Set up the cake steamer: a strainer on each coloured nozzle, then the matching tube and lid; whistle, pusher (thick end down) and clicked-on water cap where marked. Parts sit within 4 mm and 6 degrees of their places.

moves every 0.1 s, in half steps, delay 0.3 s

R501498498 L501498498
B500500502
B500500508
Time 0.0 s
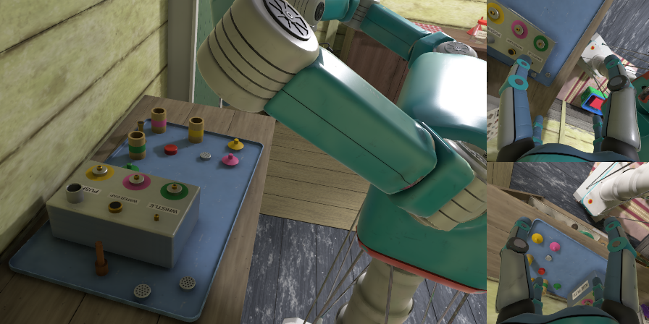C535 R542608488500600499457500410126t500427623i572500623m500572623r428500623e588563544 L509575420500600500543500590126t500573623i573500623m500427623r427500623e508534349

R503496500 L503496500 B500500518
B500500528
R502496497 B499501536
B499503542
L500498497 B500504549
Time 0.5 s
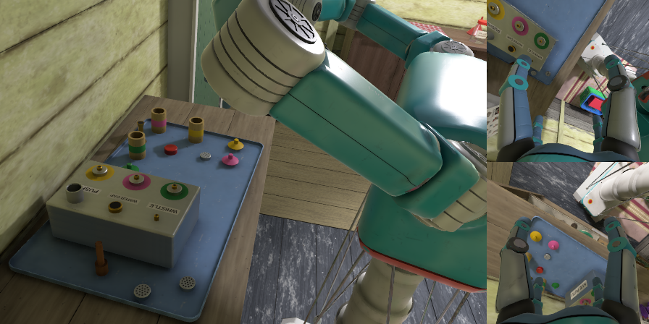C535 R539608486500600499462499408126t500427623i572500623m500572623r428500623e583563543 L509575416500600500539500592126t500573623i573500623m500427623r427500623e511534345

B500505555
R498498499 B499507561
B499509566
B499512571
R498498499 B499514574
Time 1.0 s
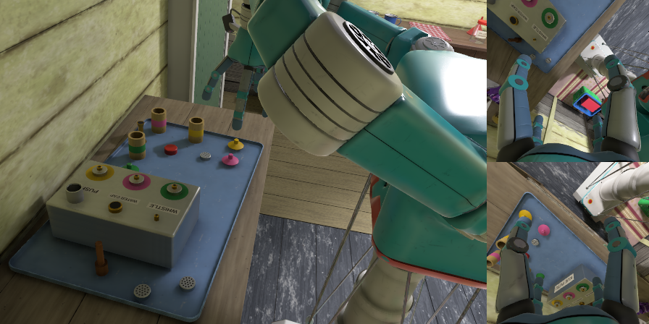C535 R527608472500600499480499402126t500427623i572500623m500572623r428500623e559563537 L512574398500600500520500598126t500573623i573500623m500427623r427500623e527534328

B498516576
L501498498 B498519577
L503498500 B499522579
B500524581
R500498497 B501527578
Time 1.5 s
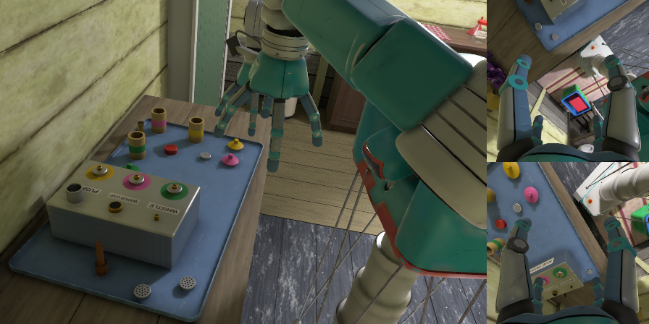C535 R515607448500600499508499400126t500427623i572500623m500572623r428500623e528563519 L521574373500600500493500600126t500573623i573500623m500427623r427500623e554534310

B502530576
B504532573
B504535564
B504537552
B504539548
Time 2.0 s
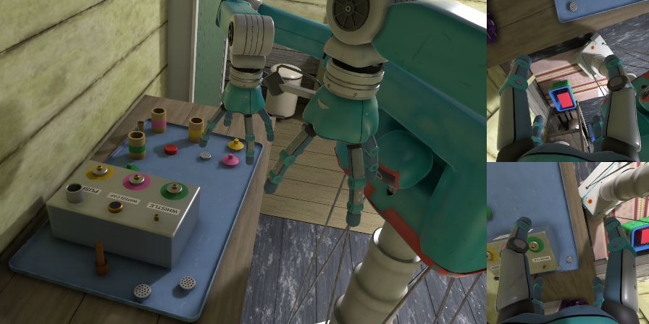C535 R509607418500600500539499408126t500427623i572500623m500572623r428500623e499563489 L539574349500600500461500592126t500573623i573500623m500427623r427500623e590534300

L502496501 B504541544
B503544533
B503545526
B502546524
B503548514
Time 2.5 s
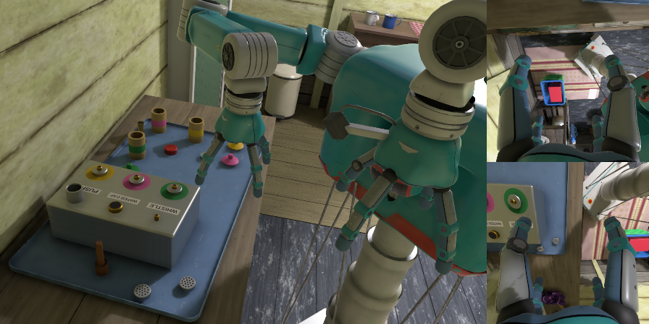C535 R509608396501600500558500418126t500427623i572500623m500572623r428500623e484563465 L552575334500600500443500582126t500573623i573500623m500427623r427500623e613534299

L498500496 B503548503
R496500502 B503548492
R499498504 L499496504 B500500498
B500501485
B500501477
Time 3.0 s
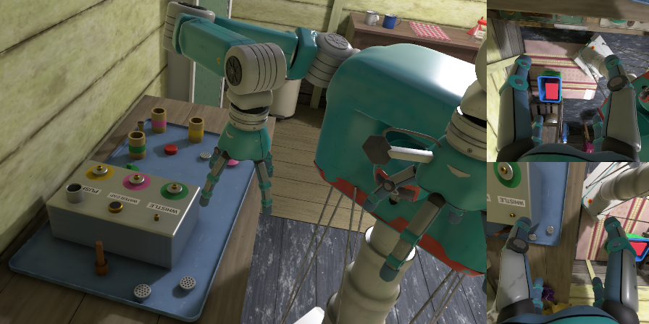C535 R511608388501600500565500424126t500427623i572500623m500572623r428500623e479563453 L559575330500600500435500576126t500573623i573500623m500427623r427500623e624534299

hold
hold
hold
hold
hold
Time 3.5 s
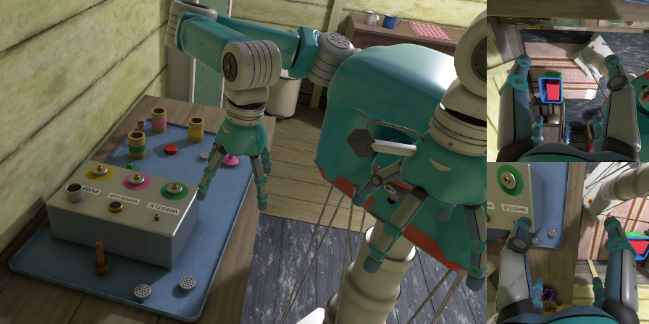C535 R509608391501600500562499421126t500427623i572500623m500572623r428500623e481563457 L556575332500600500438500579126t500573623i573500623m500427623r427500623e619534298

hold
hold
hold
hold
B500500500
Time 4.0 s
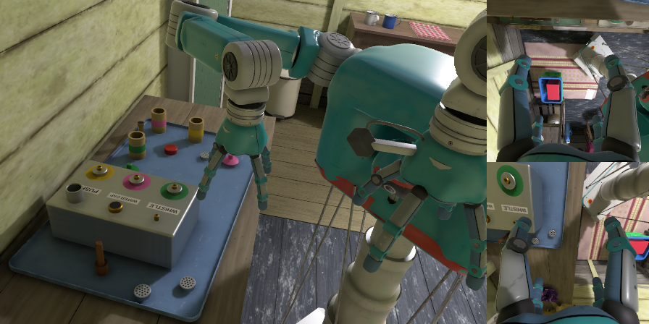C535 R510608391501600500562499421126t500427623i572500623m500572623r428500623e481563457 L556575331500600500439500579126t500573623i573500623m500427623r427500623e619534298

hold
hold
hold
hold
hold
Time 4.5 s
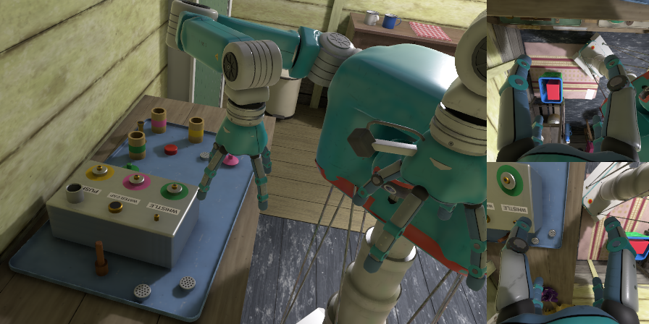C535 R510608391501600500562500421126t500427623i572500623m500572623r428500623e481563457 L556575331500600500438500579126t500573623i573500623m500427623r427500623e619534298

B500500498
B500500495
B500500491
B500500490
Rt500502500i499500500m500499500r501500500 B500500500
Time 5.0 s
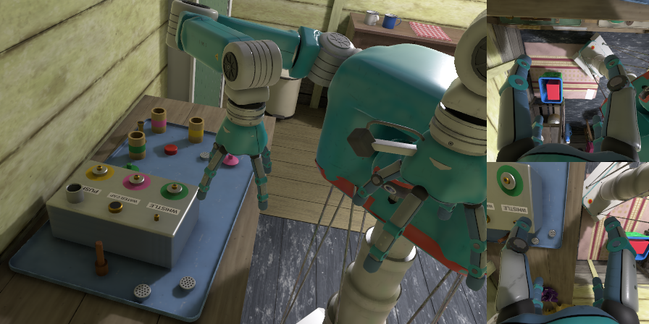C535 R510608391501600500561500421126t500427623i572500623m500572623r428500623e481563458 L556575331500600500439500579126t500573623i573500623m500427623r427500623e619534298

R489508494500510500500t500510500i490500500m500490500r510500500
R471524485500526500500t500512500i488500500m500488500r512500500 L503498500
R457536480500542500500t500511500i489500500m500489500r511500500 L503498500
R449544479500556500500t500507499i490500499m500490499r510500499 L503498500
R449546479500566503500t500506500i489500500m500489500r511500500 L503498500500498500500
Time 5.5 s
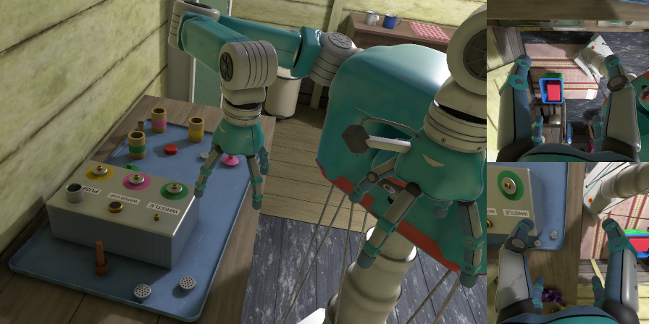C535 R506610391501600500553500415115t500436624i564500624m500564624r436500624e482564459 L555575332500600500440500580126t500573623i573500623m500427623r427500623e617534298

R455544481500568503500t500505500i489500500m500489500r511500500
R456544485499568502500t500506500i488500500m500488500r512500500 L503496502500500500500
R456546485499568502500t500507500i489500500m500489500r511500500 L500496503
R456550485500568500500t500508500i489500500m500489500r511500500
R455552483500568500500t500508500i488500500m500488500r512500500e502524484
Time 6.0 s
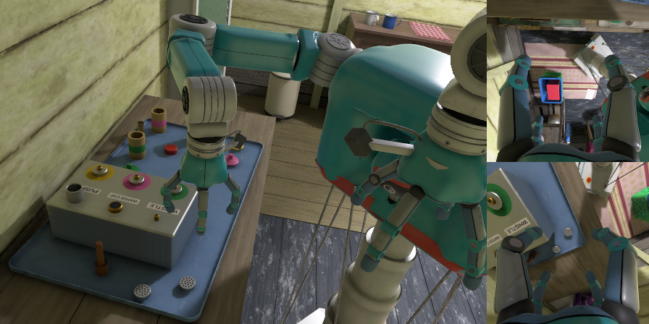C535 R493623385500600500496500400089t500446623i549500623m500549623r451500623e481571456 L556575332500600500439500579126t500573623i573500623m500427623r427500623e618534298

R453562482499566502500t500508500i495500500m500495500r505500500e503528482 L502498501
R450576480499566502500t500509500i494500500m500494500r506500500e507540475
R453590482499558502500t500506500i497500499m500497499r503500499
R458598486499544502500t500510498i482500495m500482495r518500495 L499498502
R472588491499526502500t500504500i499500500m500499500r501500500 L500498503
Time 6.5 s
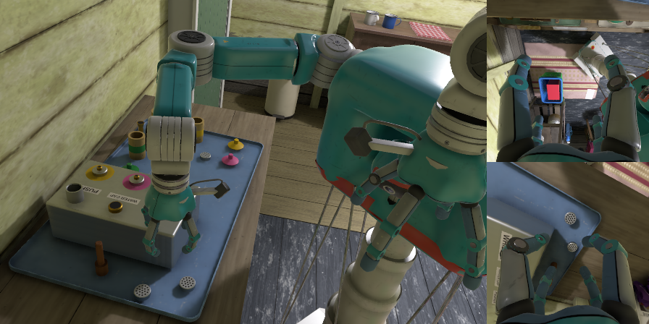C535 R480640379500600500437501422064t500458623i536500624m500536624r464500624e482580451 L556574332500600500439500579126t500573623i573500623m500427623r427500623e618534298

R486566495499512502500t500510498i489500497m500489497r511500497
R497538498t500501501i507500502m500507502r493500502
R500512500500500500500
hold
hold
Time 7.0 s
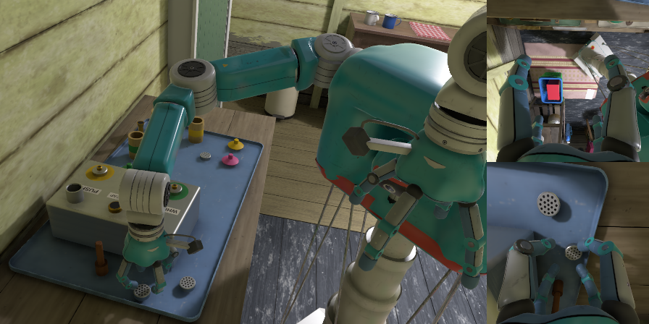C535 R473662377500600500421500439043t500469622i526500621m500526621r474500621e485592447 L555575332500600500439500579126t500573623i573500623m500427623r427500623e618534298

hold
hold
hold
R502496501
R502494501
